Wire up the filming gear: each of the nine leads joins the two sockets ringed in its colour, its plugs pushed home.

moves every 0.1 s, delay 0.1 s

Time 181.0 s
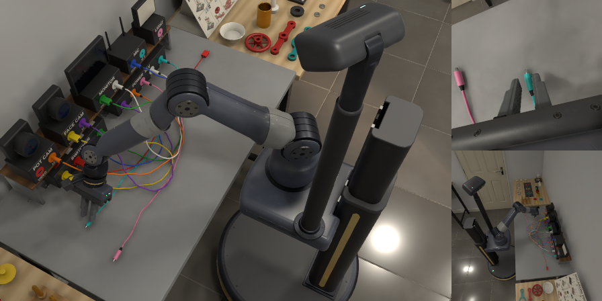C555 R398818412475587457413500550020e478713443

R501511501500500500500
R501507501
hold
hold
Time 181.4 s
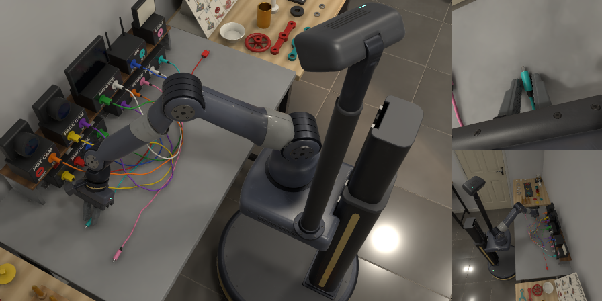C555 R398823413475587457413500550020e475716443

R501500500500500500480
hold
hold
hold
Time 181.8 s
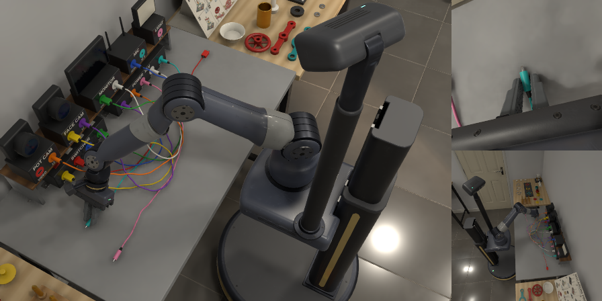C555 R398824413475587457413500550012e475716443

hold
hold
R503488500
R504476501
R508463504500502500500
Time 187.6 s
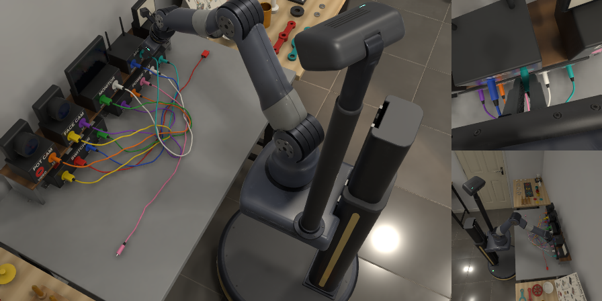C555 R433789554456587523546500589011e510695490

hold
R502499500500500500510
R502499500500500500509
hold
hold
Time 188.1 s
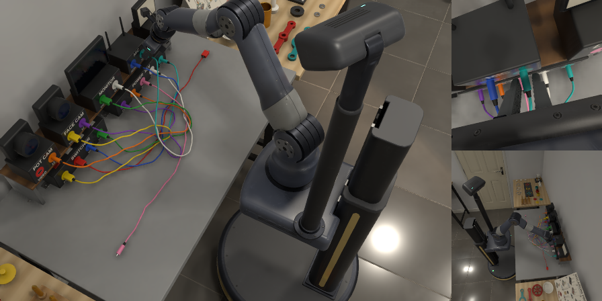C555 R433789554456587523546500589020e510695490

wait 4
R501500498
hold
hold
hold
R506490497500500500508
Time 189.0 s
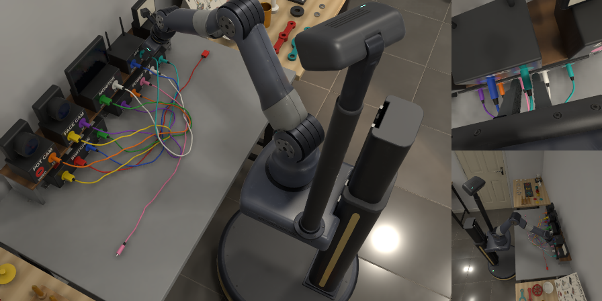C555 R433789554456587523546500589020e510695489

R512482496500501500500
R520482501500505500500
R526488508500511500500
R525496512500515500500
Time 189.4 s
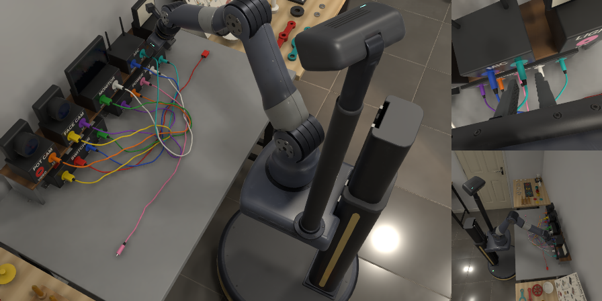C555 R439783554457587525551500586028e515691487

R522504513500517500500
R519508514500518500500
R519509515500518500500
R518510515500518500500
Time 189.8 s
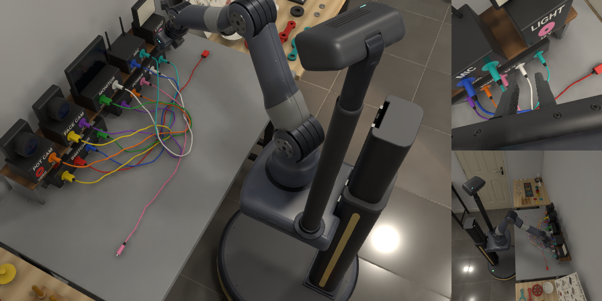C555 R449785560465587535571500570028e517689486

R518511515500519500500
R517512515500519500500
R516512515500518500500
R516511514500518500500
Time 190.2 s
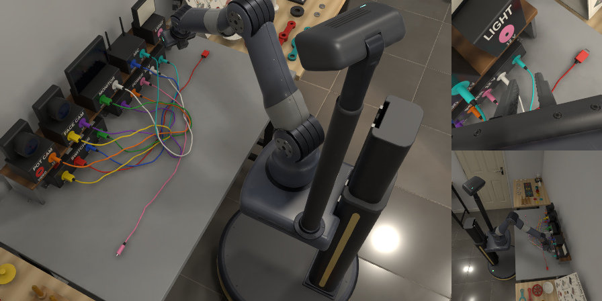C555 R455790566475587543586501550028e516691489

R517511514500518500500
R517512515500518500500
R517512515500518499500
R516511515500518499500
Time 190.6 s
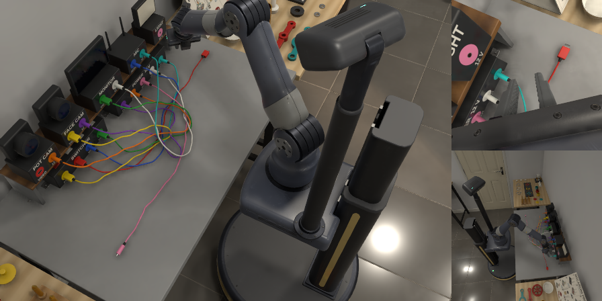C555 R463796573489587548598500522028e514694492

R516512515501519500500
R517512514501519500500
R517511514500518500500
R517512515500518500500
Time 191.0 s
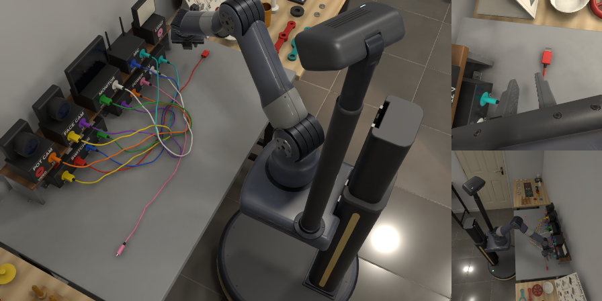C555 R469800579502586550600500497028e511699497

R516512515500518500500
R516513515500518500500
R517515515500517500500
R516518514500511500500
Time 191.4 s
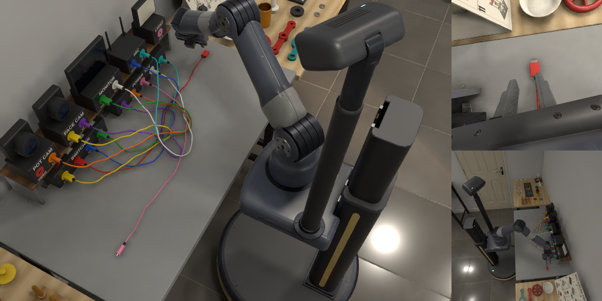C555 R477807587517587547594500467028e509706504

R512518511500505500500
R507512505
hold
hold
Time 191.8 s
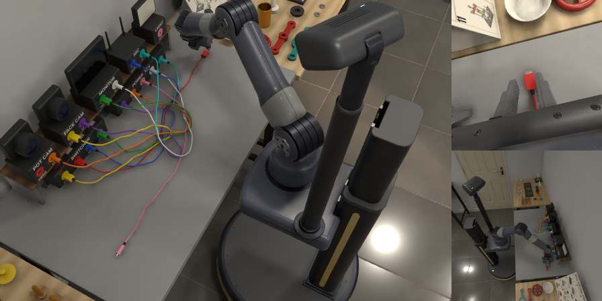C555 R482813591520587545591500459028e508712509

hold
hold
R501509500500502500500
R501518500500504500500
R501520499
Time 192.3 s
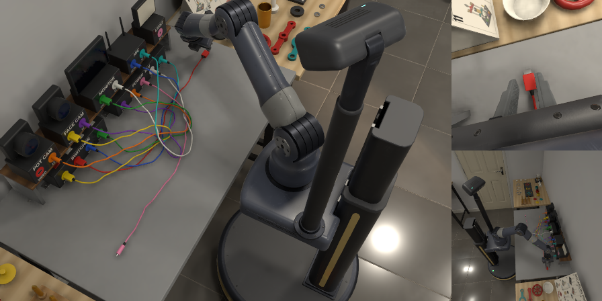C555 R482815591521587545591500458028e508713510

R501516499501502500500
R501511499
R500507499
R500503499
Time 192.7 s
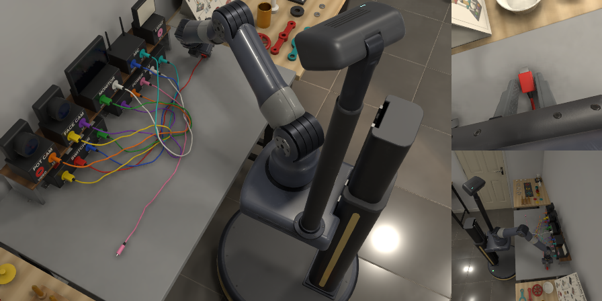C555 R482823591523586545589500455028e506717512

hold
hold
R501500500500500501472
hold
hold
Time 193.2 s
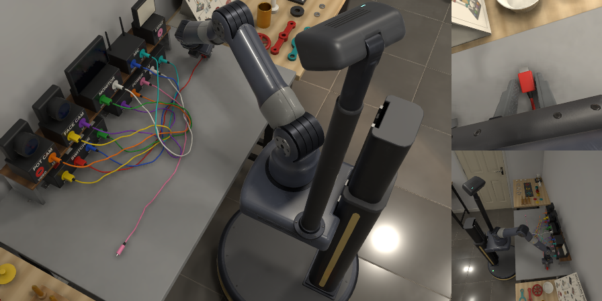C555 R482823590522586545589500455025e506718512

R500500500
hold
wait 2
R500488499
R498475496500499500500
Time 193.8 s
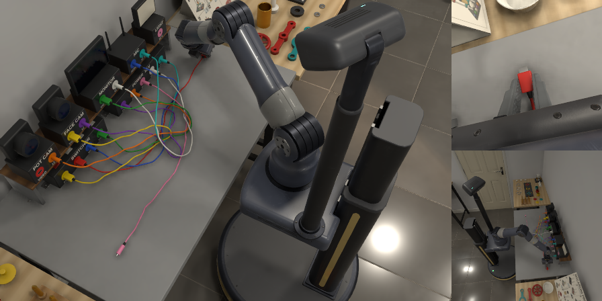C555 R482823590522587545589500455020e506718512

R493464486500498500500
R487461475500497500500
R482461468500493500500
R480465464499490499500
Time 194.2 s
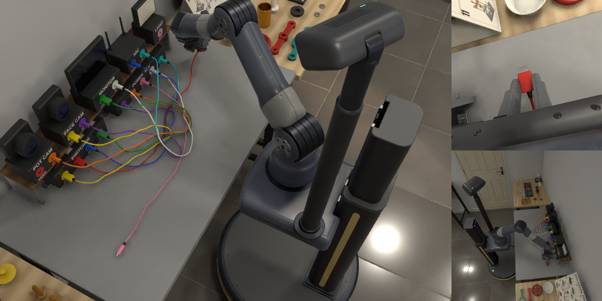C555 R477808583520586546591501459020e508708505

R479468461499489500500
R477470459500488500500
R477473458500487500500
R476476458500486500500
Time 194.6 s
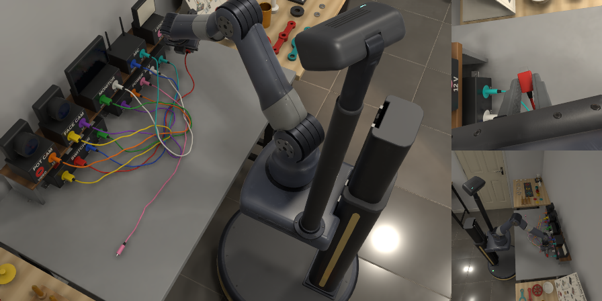C555 R467794566512586549597500476020e509696491

R476478457500487500500
R476480456499487500500
R475482454499487500500
R475485454500487500500
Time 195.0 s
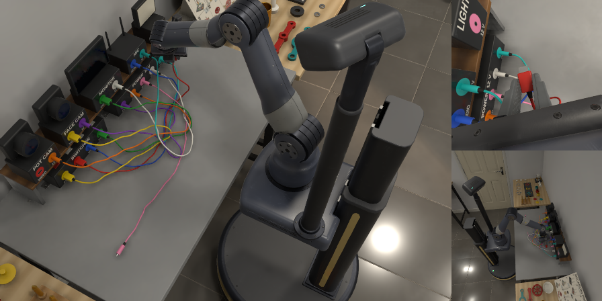C555 R456785547502586550600500497020e512688478

R474488454500486500500
R473490453499486500500
R473492452499487501500
R474494452500487501500
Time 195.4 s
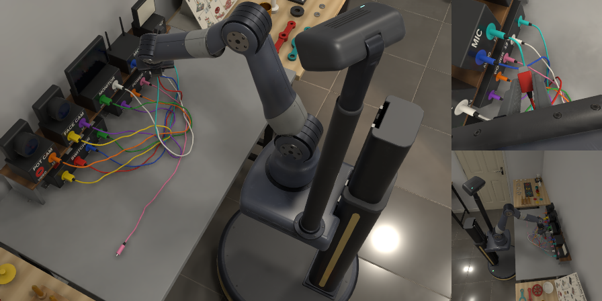C555 R444780526492586550599500517020e513684468

R474496452500486500500
R474498452499486500500
R473499452499487500500
R473500452499487500500
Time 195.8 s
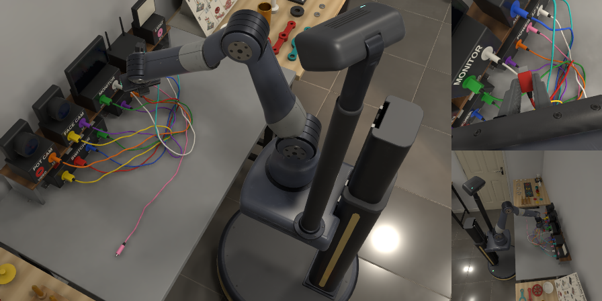C555 R432779505482586547593500537020e513683460

R473501452500486500500
R473502452500486501500
R473502452499487501500
R474503452499487500500
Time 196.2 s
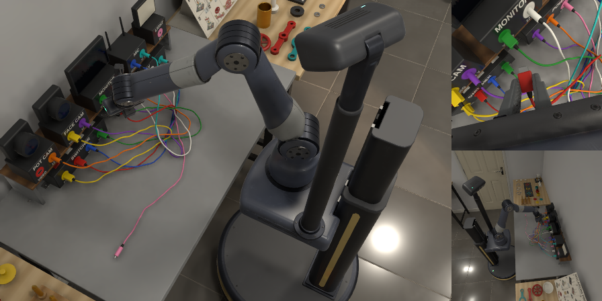C555 R421779486474586543585499553020e508685453

R474504453500486500500
R473505453500486500500
R473506453499486501500
R473507452499486501500
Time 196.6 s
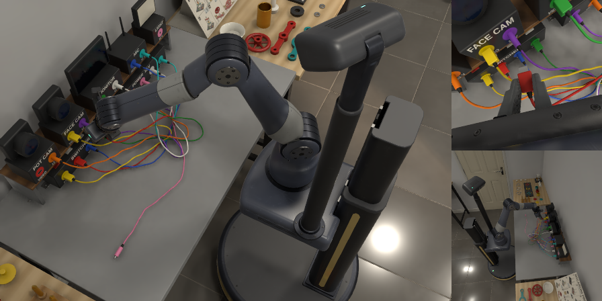C555 R409781465466587537572499569020e502689447

R473508453499487500500
R471508454499487500500
R468508457500488501500
R466508461500490501500
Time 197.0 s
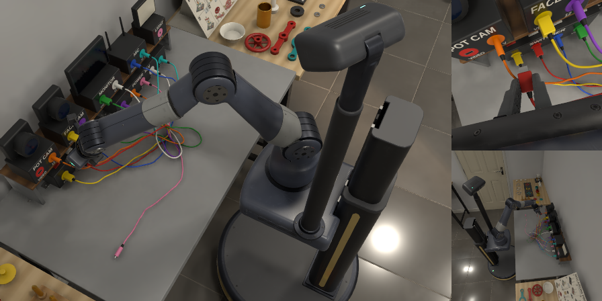C555 R394786442459587527554500584020e494695439

R462507471499493501500
R460505482499495501500
R468502496
R480500505
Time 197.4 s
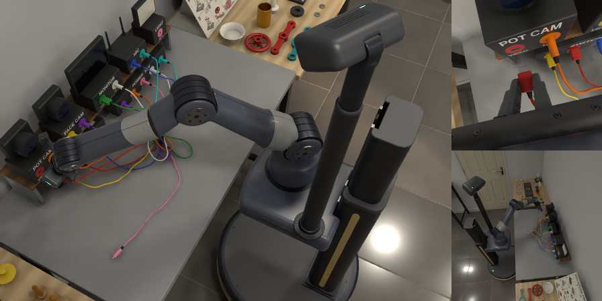C555 R377789430456587523546500589020e483708434

R491498506
hold
R501499500
hold
R501499501
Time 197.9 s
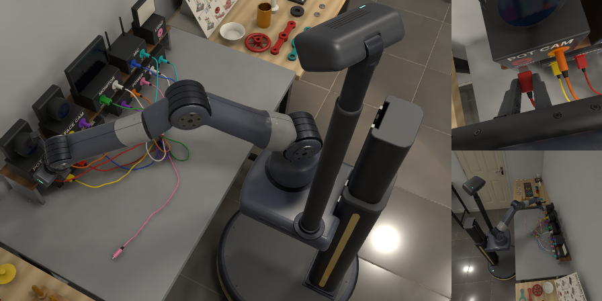C555 R373789432455587523546500589020e479713434

R499498502
R497498503
R496499504
R495499505
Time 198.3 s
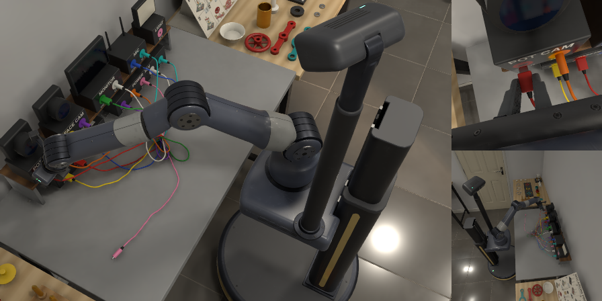C555 R372789433455587523546500589020e478713434

R493499505
R491498505
R489498506
R487498507
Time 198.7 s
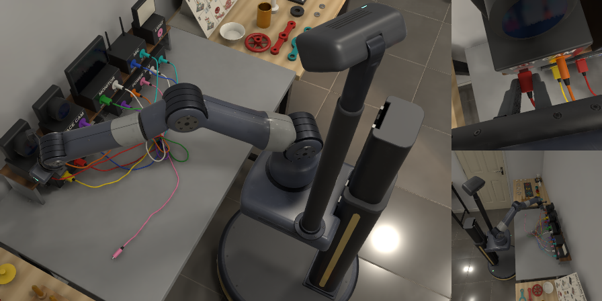C555 R371789434457587523546500589020e476716435

R487498507
R490498505
R497499502
R502499500
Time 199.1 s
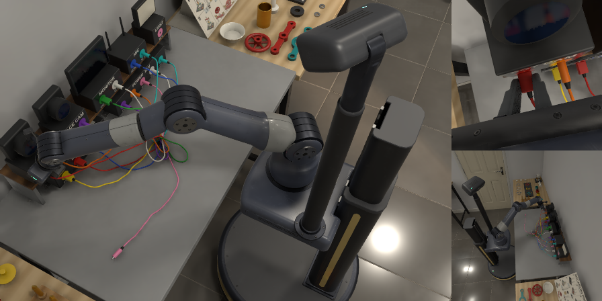C555 R370789434458588522546500589020e475718435

R503499500
R502499500
hold
hold
hold
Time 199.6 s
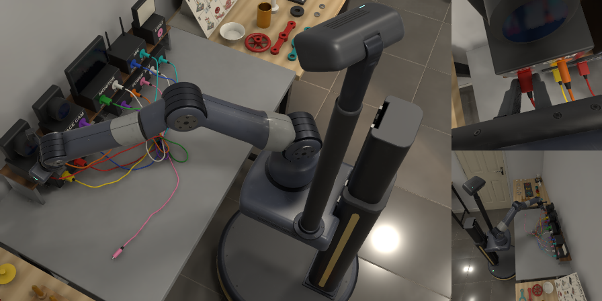C555 R370789434455586523546500589020e477716435

R502499500
R503499500
hold
hold
R502498500500500500500
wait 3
R501499500
hold
hold
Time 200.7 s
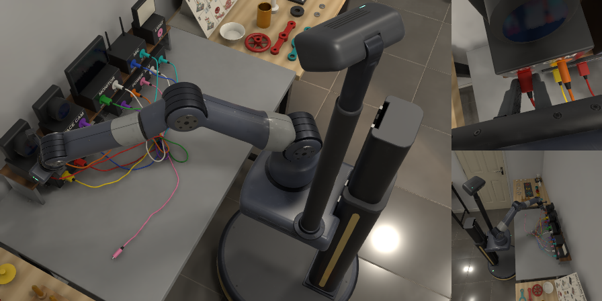C555 R370789434455586523546500589020e477716435

hold
R501499500500500500510
R501499500500500500508
R502499501
hold
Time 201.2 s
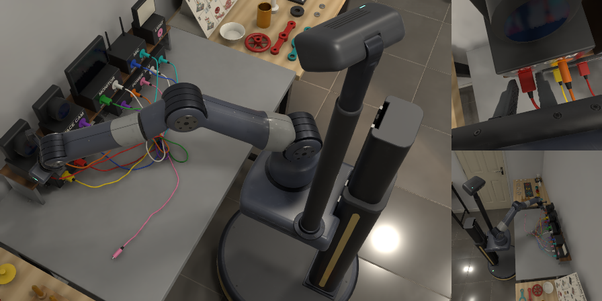C555 R370789434455586523546500589028e477716435

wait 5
R501498501
hold
R501499501
R501499500500500499500
hold
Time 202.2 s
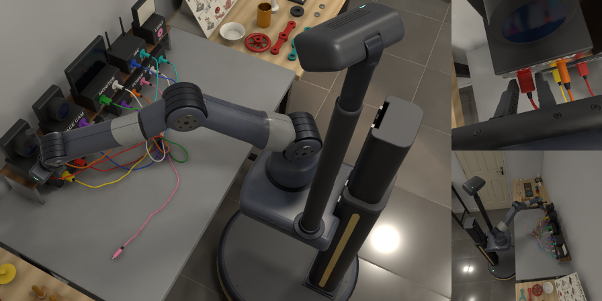C555 R370789434455586523546500589028e477716435

R505493499
R511484497
R519481490500497501500
R526484483500491501492
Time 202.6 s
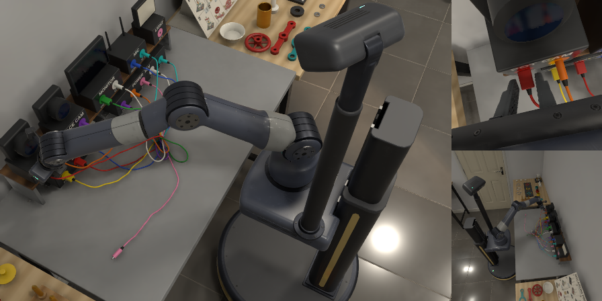C555 R372786434456587523546500589028e478713435

R528492479500486500500
R526501479499483500500
R524507481499482500500
R522509482500482500500
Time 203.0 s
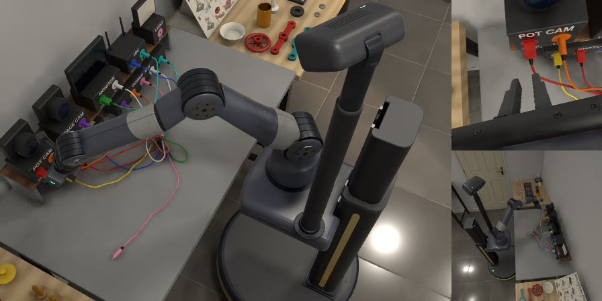C555 R383783425452586514528500596020e488702434

R522510481500481500500
R522512481500481500500
R521512482500482500500
R521513482500482500500
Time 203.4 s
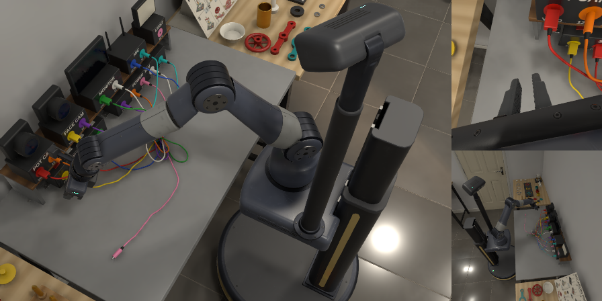C555 R392788417450586500500500600020e494697434

R521513482500481500500
R521513482500481500500
R521513482500481500500
R521513482500481500500
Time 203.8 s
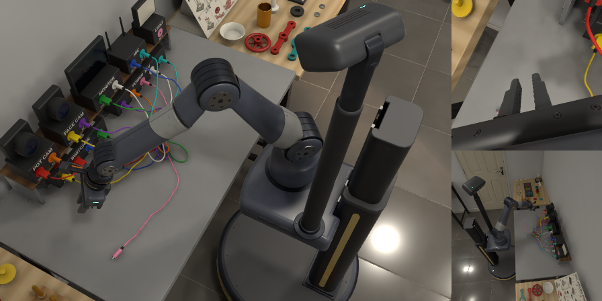C555 R401794408452586486472500596020e496695434

R521513482500481500500
R521513482500481500500
R521514482500481499500
R521514482500481499500
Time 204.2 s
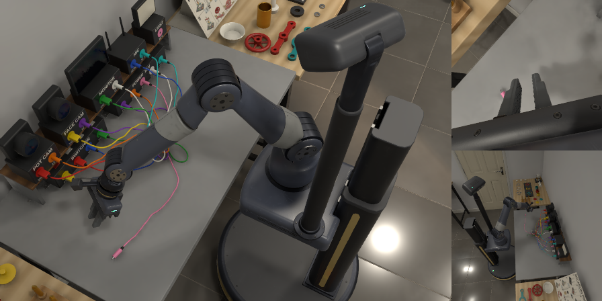C555 R408799401457586475449500586020e496695433

R521514481500481500500
R522515481500481500500
R520518483500486500500
R516520486500492500500
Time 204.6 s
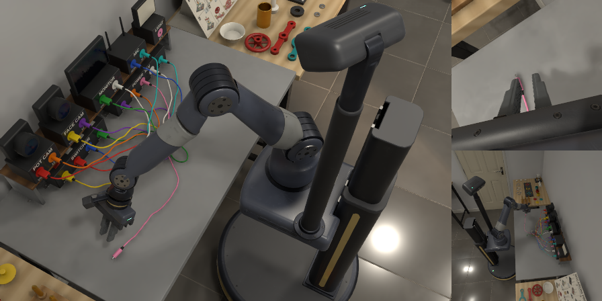C555 R418807391468587463424500565020e495696431

R511516491
hold
hold
hold
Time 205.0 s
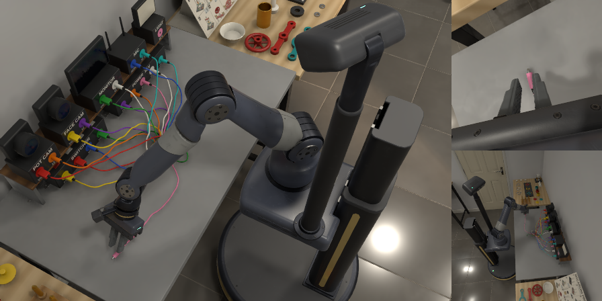C555 R423813387471587460420500560020e493699428

hold
hold
R500499501
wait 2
R501501500
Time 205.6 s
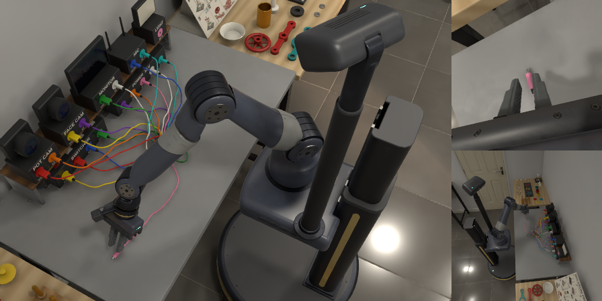C555 R423813387470587460420500560020e493699428

R500510500
R499519501
R499521501
R501517501
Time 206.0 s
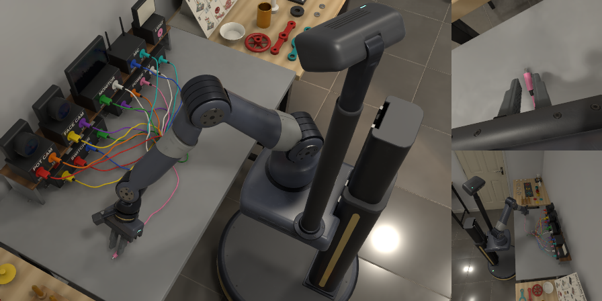C555 R422819387471587460420500560020e490701427

R501512501
R501508501
hold
hold
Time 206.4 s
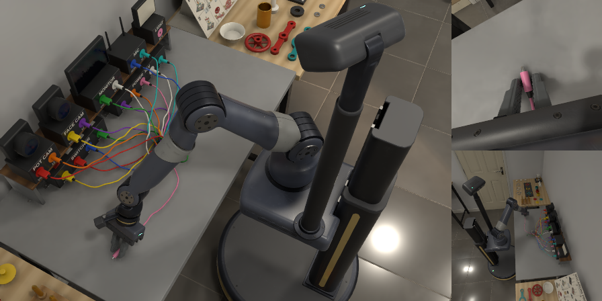C555 R422824387470587460420500560020e487705427

R501501500
R501501500500500500480
hold
hold
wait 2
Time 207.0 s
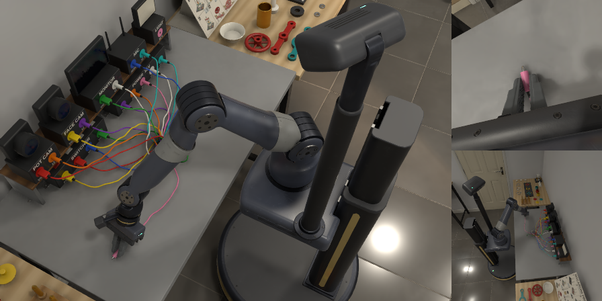C555 R422824387470587460420500560011e487705426

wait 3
R502489502
R503477506
R506469521500501500500
R509469536500503500500
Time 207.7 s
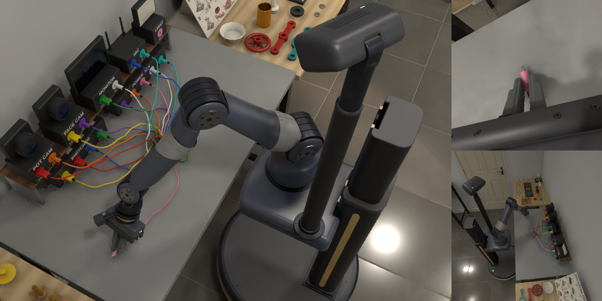C555 R422819388470587460420500560011e490702428

R512475547499507500500
R514483551500510500500
R514488553500512500500
R514491554500513500500
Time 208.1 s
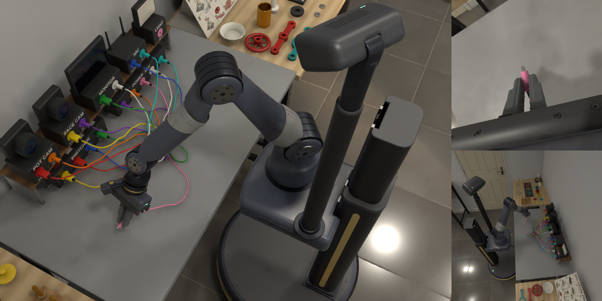C555 R427809407466586463426500567011e499692438

R515493554501513500500
R515493554501513500500
R514493554500513500500
R514494555500513500500
